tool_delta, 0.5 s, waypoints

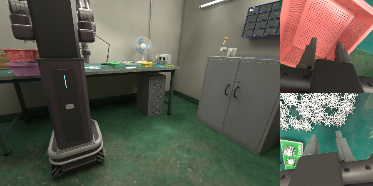R -570 139 1405, -1 100 1, 75 2 -66, 39. L -921 -50 1142, 0 100 -1, 79 1 61, 41. Base. Camera 963, 1 32 95, 100 -2 0

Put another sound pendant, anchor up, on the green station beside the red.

R548567527500501592500 L500500500500500500500 B500501501
